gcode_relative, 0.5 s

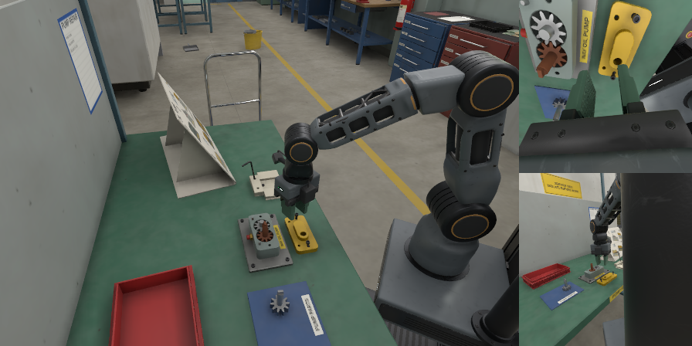R 418 146 106, 1 0 -100, -48 -88 0, 31. Base. Camera 241 696 633, 36 -72 -59, -90 -44 -1

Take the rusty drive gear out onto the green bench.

G91 G1 X34.2 Y38.4 Z6.2 A-0.2 B0.0 C46.0 S29.9
